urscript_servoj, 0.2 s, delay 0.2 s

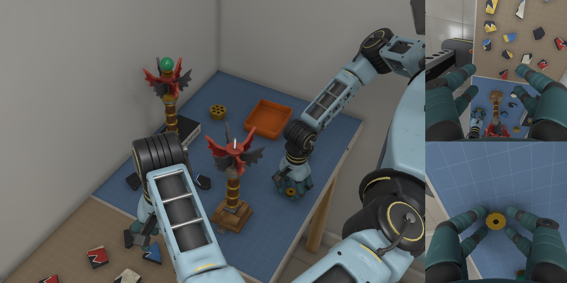R joints 59 50 -106 107 -125 60 -98, 350 -201 18, 0 0 -100, 98 -22 0, 27, tips 19 -22 131, 19 22 131, -19 21 131, -19 -21 131. L joints 114 78 -101 117 -80 98 48, 403 329 371, 0 0 -100, 99 15 0, 56, tips 18 36 131, 19 -36 131, -19 -36 131, -19 36 131. Torso joints 787. Base. Camera 76 737 1107, 36 -63 -68, -87 -50 0
servoj([1.0291, 0.8812, -1.8524, 1.8605, -2.1782, 1.0460, -1.7185]) # right
rq_move(193) # right
set_thumb([0.019, -0.022, 0.131]) # right
set_index([0.019, 0.022, 0.131]) # right
set_middle([-0.019, 0.021, 0.131]) # right
set_ring([-0.019, -0.021, 0.131]) # right
servoj([1.9824, 1.3546, -1.7631, 2.0378, -1.3964, 1.7189, 0.8398]) # left
rq_move(127) # left
set_thumb([0.018, 0.036, 0.131]) # left
set_index([0.019, -0.036, 0.131]) # left
set_middle([-0.019, -0.036, 0.131]) # left
set_ring([-0.019, 0.036, 0.131]) # left
set_torso([0.787])
set_base([0.000, 0.000, 0.0000])

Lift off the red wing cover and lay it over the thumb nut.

servoj([1.1992, 1.0283, -1.7839, 2.1289, -2.0404, 1.2363, -1.7714]) # right
rq_move(162) # right
set_thumb([0.019, -0.028, 0.131]) # right
set_index([0.019, 0.029, 0.131]) # right
set_middle([-0.019, 0.029, 0.131]) # right
set_ring([-0.019, -0.028, 0.131]) # right
set_thumb([0.018, 0.037, 0.131]) # left
set_index([0.019, -0.037, 0.131]) # left
set_middle([-0.019, -0.035, 0.131]) # left
set_ring([-0.019, 0.035, 0.131]) # left
set_base([0.000, 0.000, -0.0002])
